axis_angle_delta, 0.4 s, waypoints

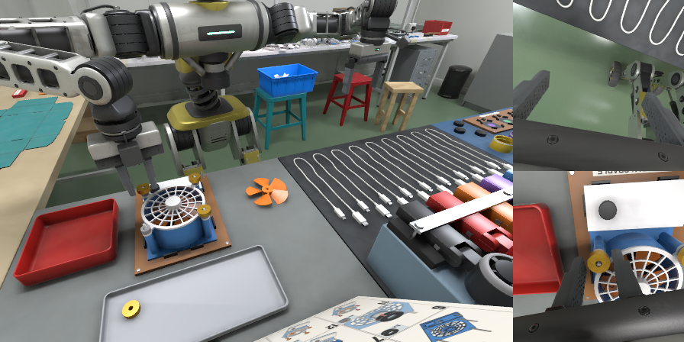R 341 -282 896, 0 0 -100, -5 100 0, 31. L 266 381 972, 0 0 -100, 0 -100 0, 110. Base. Camera 789 -259 1223, -70 38 -60, 47 88 0

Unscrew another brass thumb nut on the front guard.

right position: 0.0 0.0 0.0; rotation: -0.01 0.00 -1.00 54.0
left position: -0.1 0.0 -0.1
base: -0.1 0.0 0.0
